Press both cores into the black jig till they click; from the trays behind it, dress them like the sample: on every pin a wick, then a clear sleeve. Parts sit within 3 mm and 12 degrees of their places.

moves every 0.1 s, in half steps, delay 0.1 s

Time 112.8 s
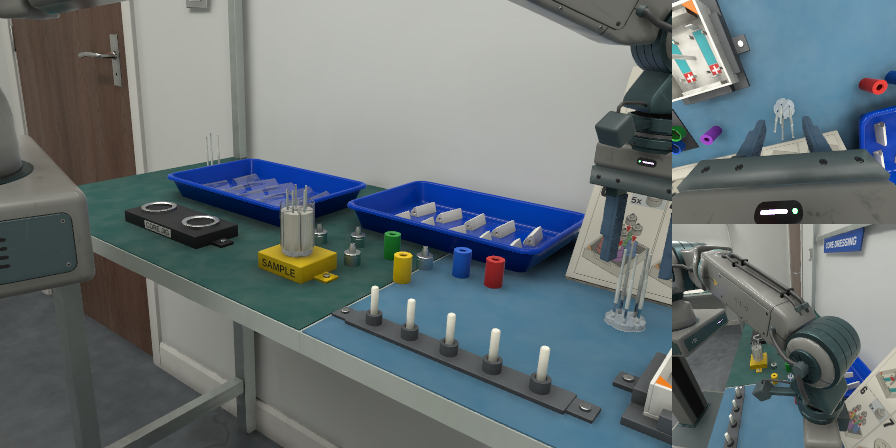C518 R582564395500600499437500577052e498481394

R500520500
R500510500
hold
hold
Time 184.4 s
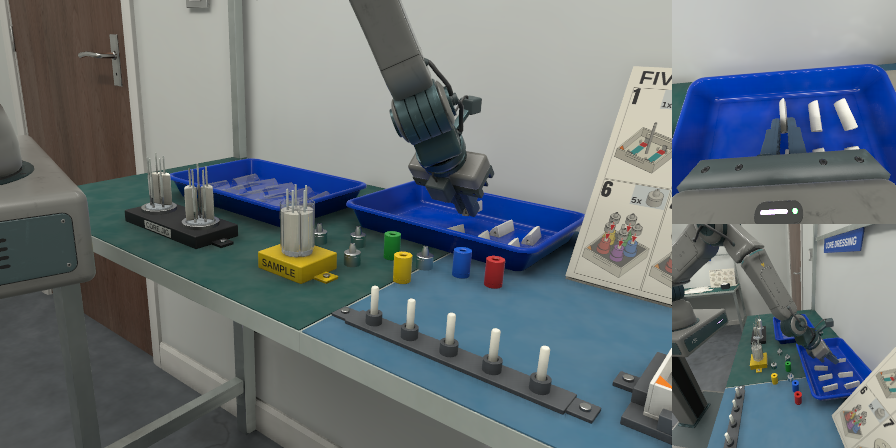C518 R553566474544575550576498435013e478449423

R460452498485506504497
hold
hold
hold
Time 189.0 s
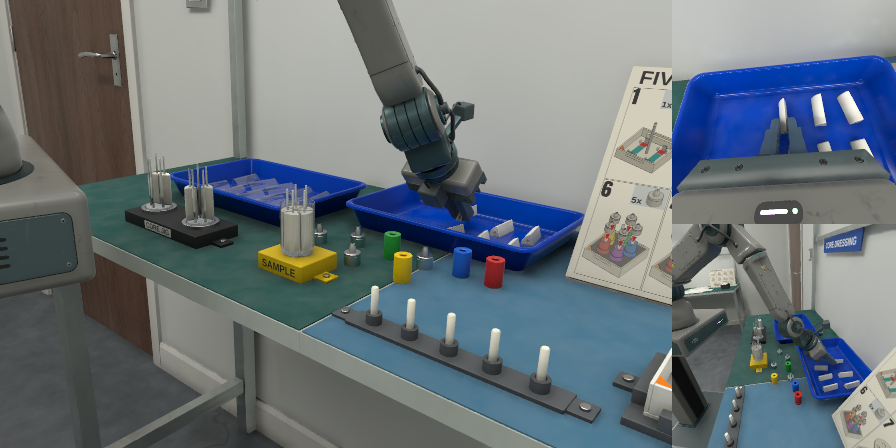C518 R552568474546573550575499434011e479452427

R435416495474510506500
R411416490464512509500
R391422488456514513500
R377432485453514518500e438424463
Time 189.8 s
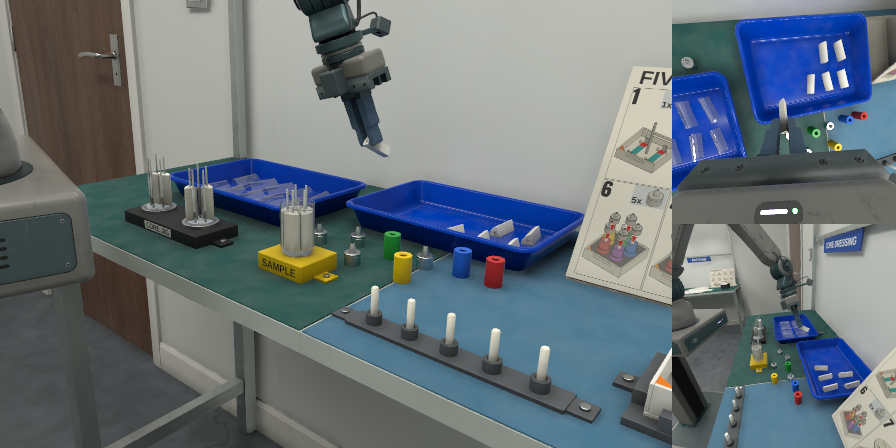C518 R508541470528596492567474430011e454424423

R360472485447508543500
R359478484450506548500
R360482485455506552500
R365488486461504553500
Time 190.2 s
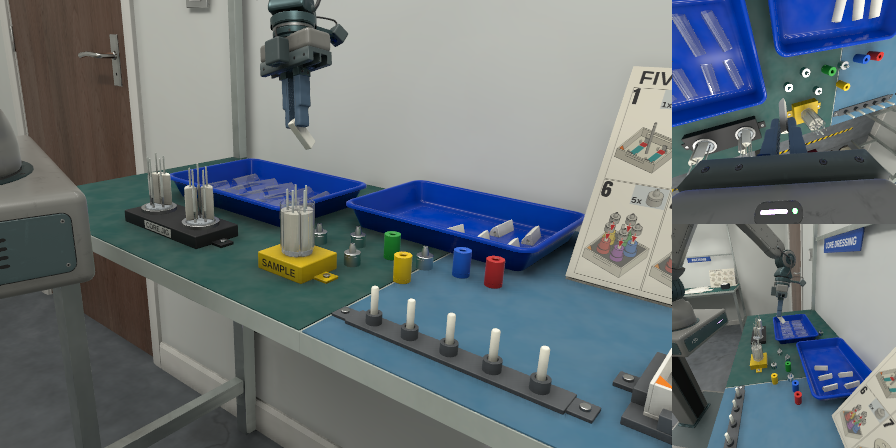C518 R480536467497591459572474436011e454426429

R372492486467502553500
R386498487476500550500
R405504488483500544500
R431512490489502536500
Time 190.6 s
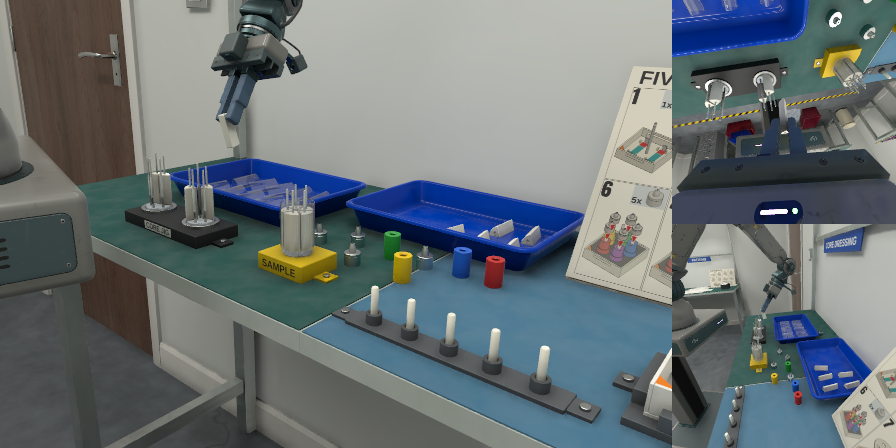C518 R456535465469577444579488440011e458432433

R453516493494502528500
R475514497497502518500
R488512499500500510500
hold
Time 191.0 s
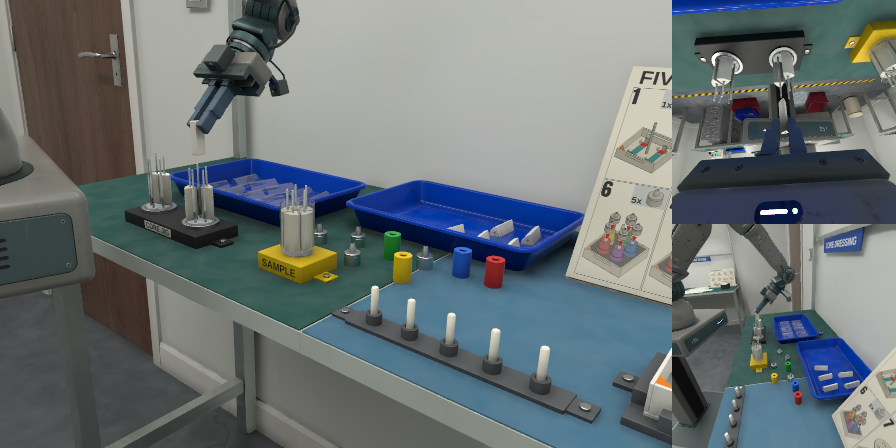C518 R450538464458570442579498439011e461437435

hold
hold
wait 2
R501502498500508500500
R500506497500514500500
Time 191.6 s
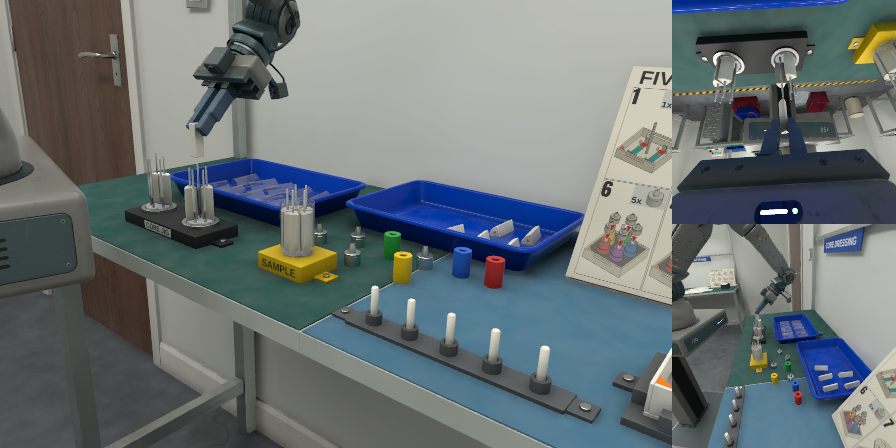C518 R450538464456570443578498438011e462437435

R500508497498512499500
R498508499499508502500
R500510500
R501512498500502500500
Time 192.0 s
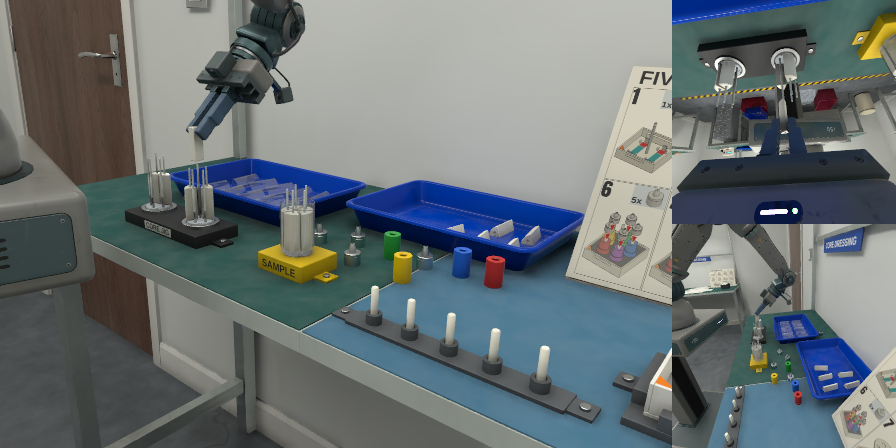C518 R449540464452569446574499433011e464438434

R501514498
R500518500e499508512
R500532500
R500542500
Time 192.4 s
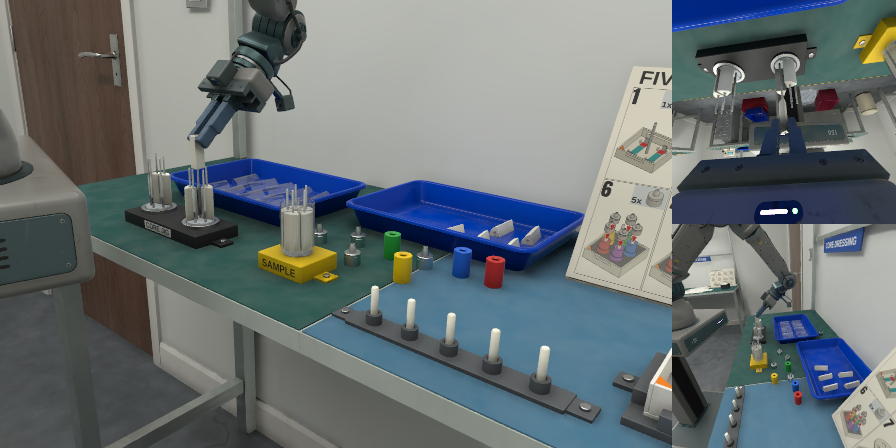C518 R450544463453570446574498433011e464440436

R500534500
R500518500
R500506500
hold
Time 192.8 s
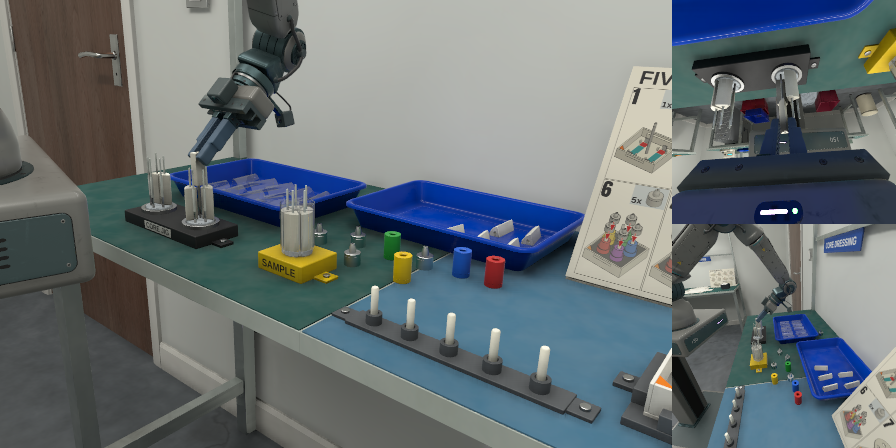C518 R450549463452569446574498433011e466443438

hold
hold
R500500500500500500503
hold
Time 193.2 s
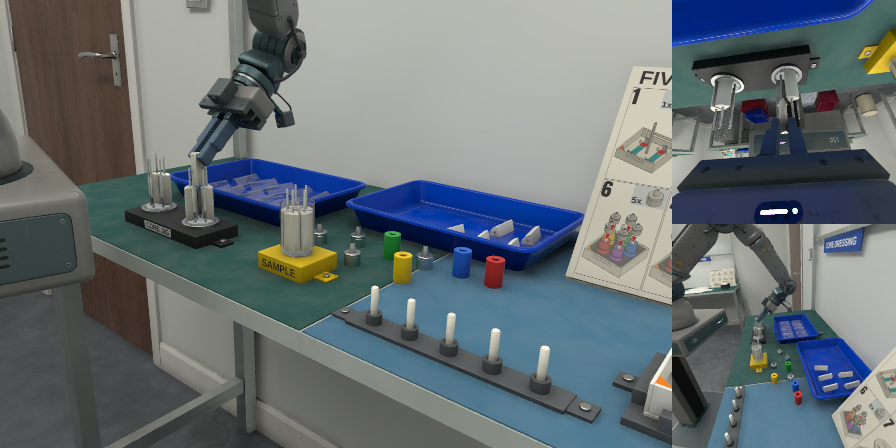C518 R450549463452569446574498433014e466443438

R500500500500500500503
hold
R500500500501500498506
hold
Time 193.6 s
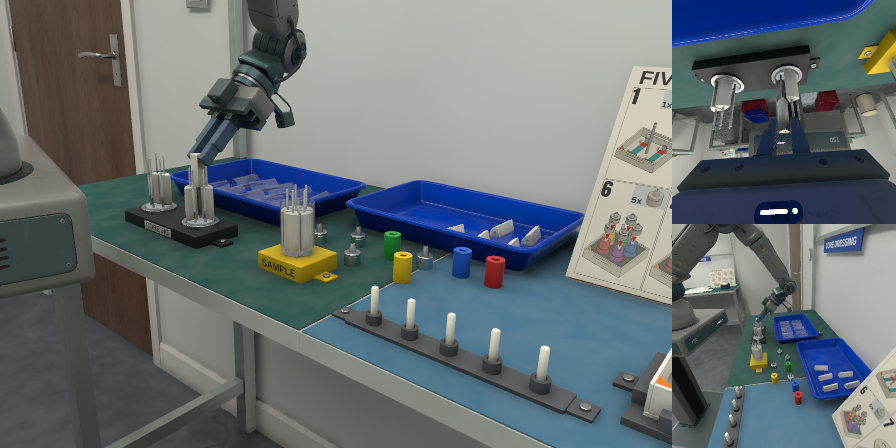C518 R450549463453570446574498433023e466443438

R500498500500500500500
R500486500
R503474500
R508466499504500495500
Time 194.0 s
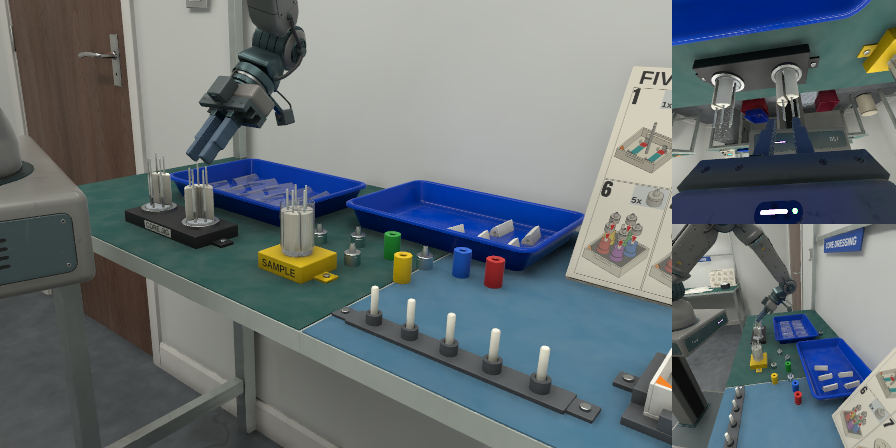C518 R450547464453570446574498433023e465442437

R521468498507502490500
R548474498513502482500
R577484496518502476507
R606492497527502466500
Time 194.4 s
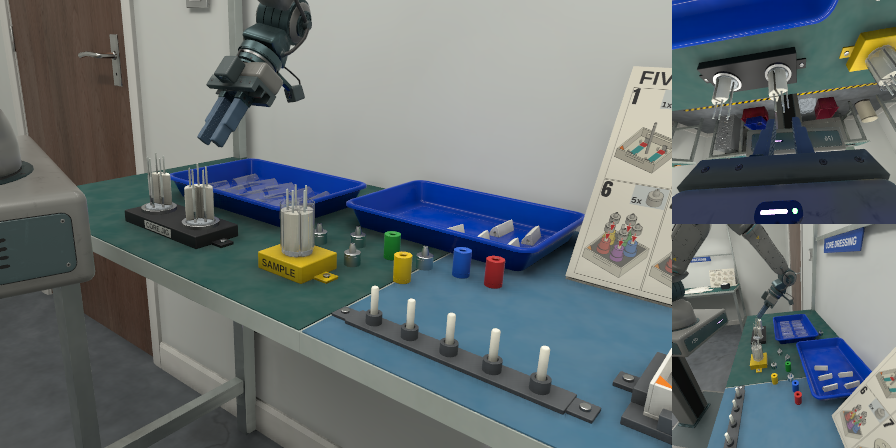C518 R459541463461579453573495431023e462434431

R623498497533502457500
R633502497540504452500
R636506497545504448500
R638512496549502446500
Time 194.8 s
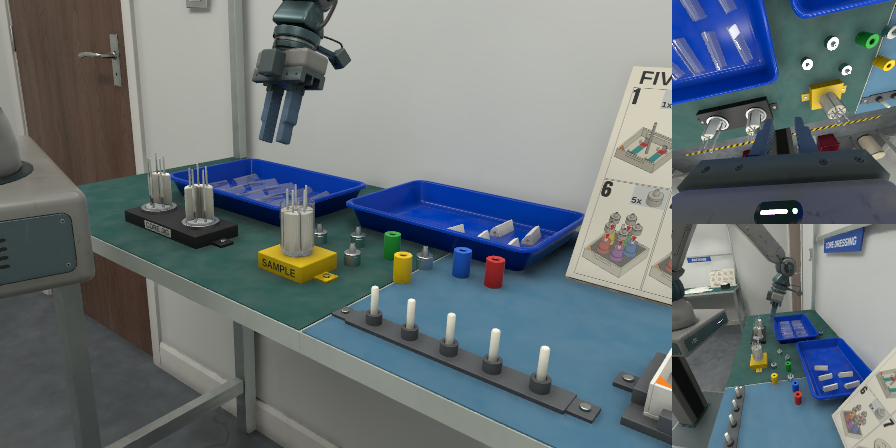C518 R485542462489597477568491428030e459426420

R636516497551502446500
R636522497551502446500
R634526498550504448500
R629532499548504454500
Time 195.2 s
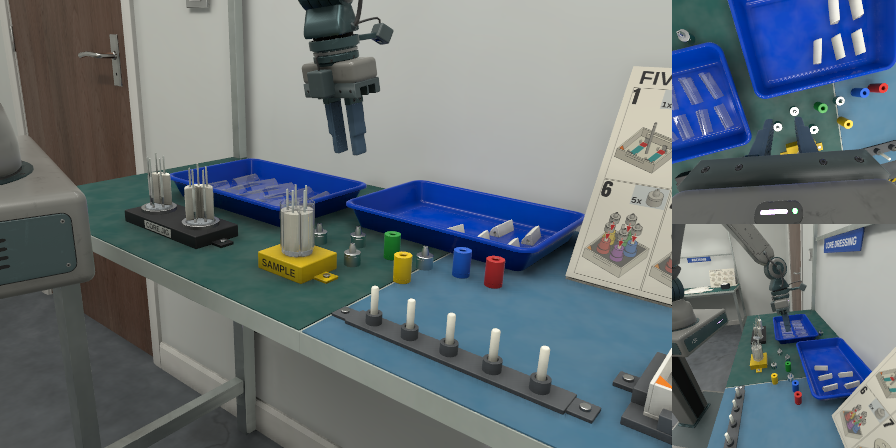C518 R513546461526596511564491423030e458423414

R619540500544502460500
R613550498539502467500
R603556498534502470500
R581562497528502476500
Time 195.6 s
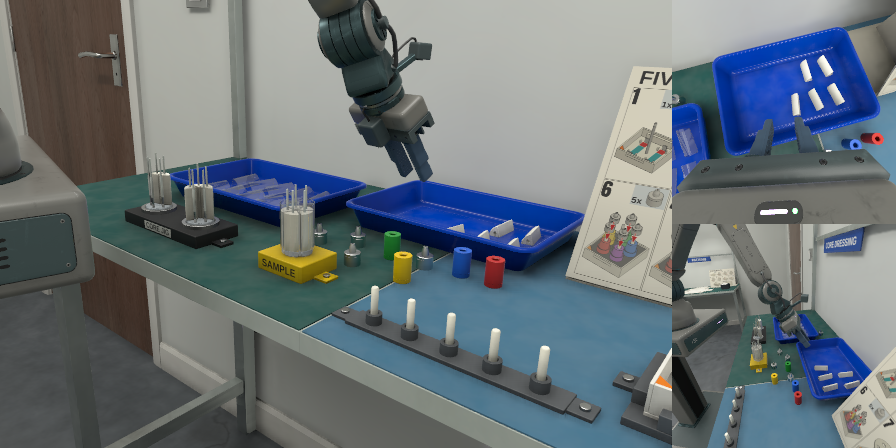C518 R537555460548580535561498421030e464433425

R556564498520502482500
R528552498510502490500
R510538500504502495500
R500520500
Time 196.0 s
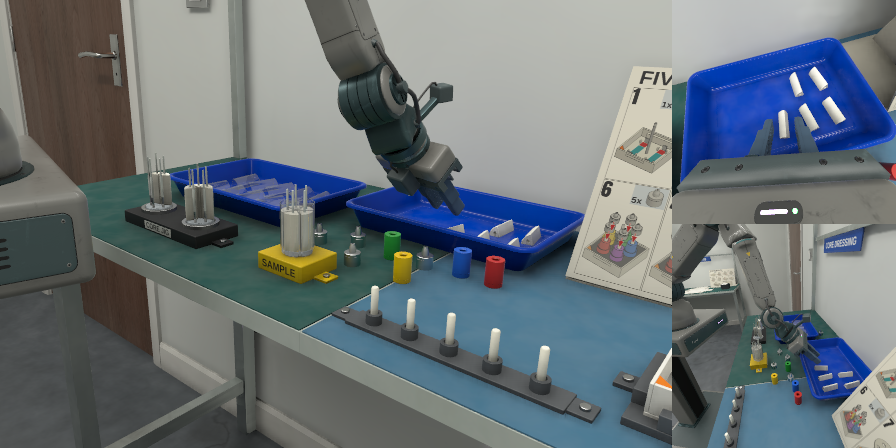C518 R544566460555572542560500420030e471445433

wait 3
R500500500
hold
hold
R499510502500498500500
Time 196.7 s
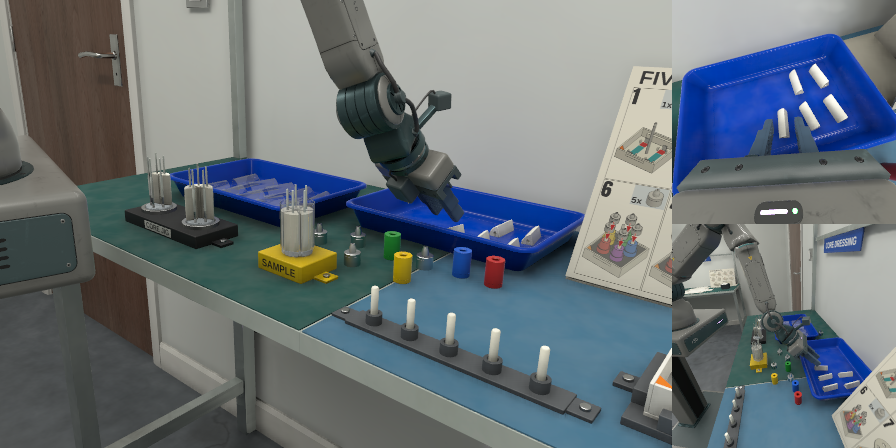C518 R544566460555572541560500420030e471446434

R498522503502496501500
R498532503
R499534502500498500492e515528506
R499530502e513524507
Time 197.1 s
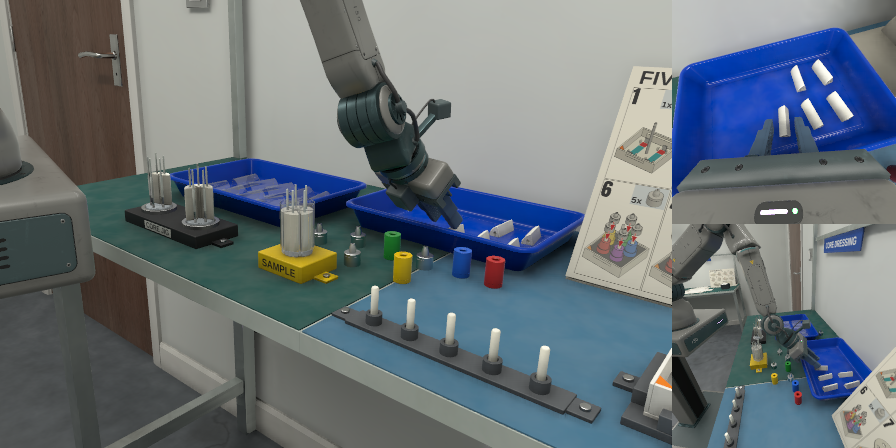C518 R544571460554572543562501421029e473451435

R500524500
R501514498
hold
R498504499
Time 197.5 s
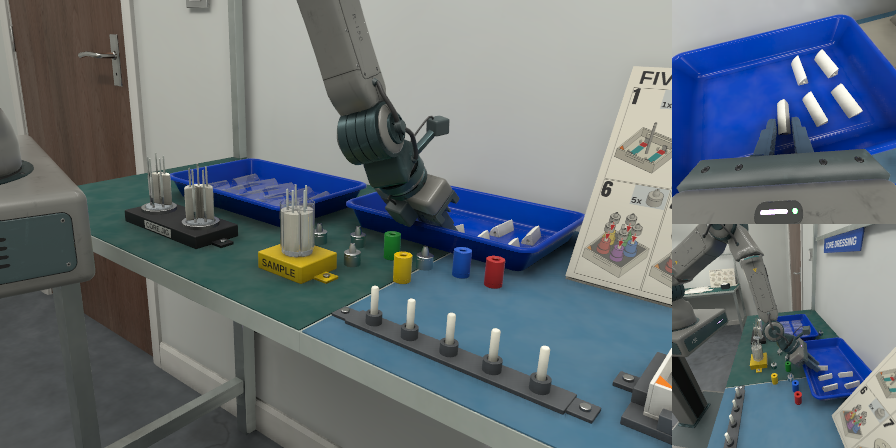C518 R544575461555572543562500422022e475453435

hold
hold
R498502499500500500488
R498500499
hold
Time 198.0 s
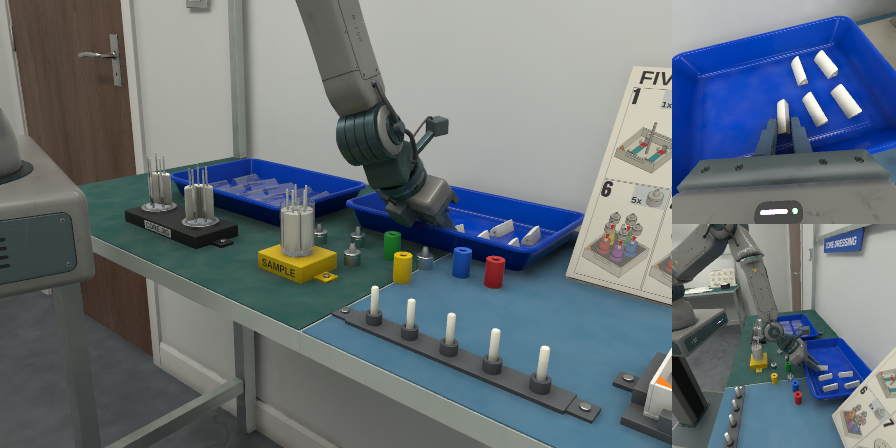C518 R544575460555572543562500422014e475453436

hold
hold
hold
hold
hold
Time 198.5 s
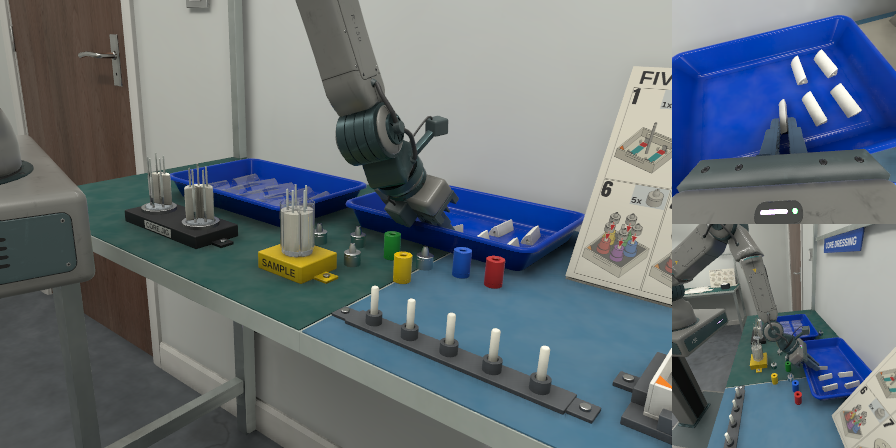C518 R544575460555572543562500421011e475453435

R500494500
R500484500502502501500
R496466502504510501500
R488452503510520503500
R473440507519536504500
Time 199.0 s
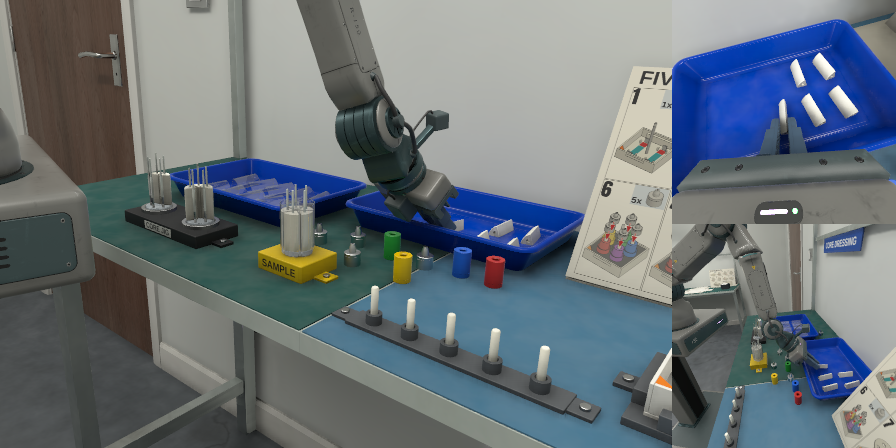C518 R543569461557571542556503417011e471448435

R459434510528552506500
R441434514537568507500
R425436518547576507500e409450540
R415446518554582504500e409460540
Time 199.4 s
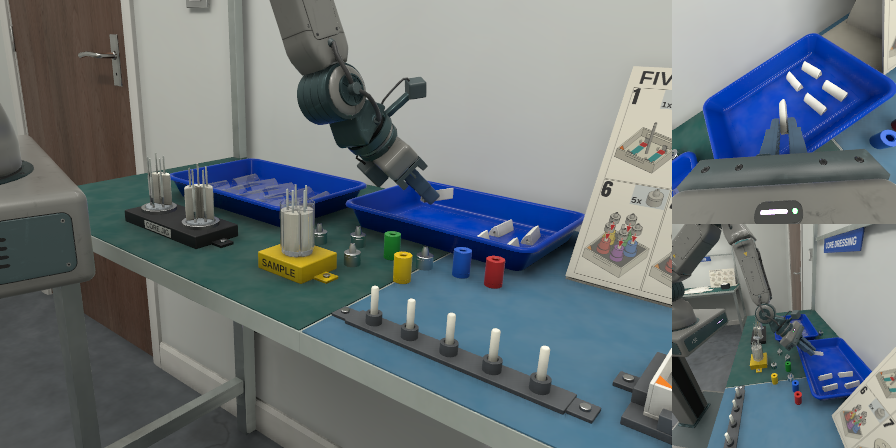C518 R531556464570564531516529406011e456437442

R411452517559582503500
R407460516563582501500
R407462516566580498500
R404468517568578498500
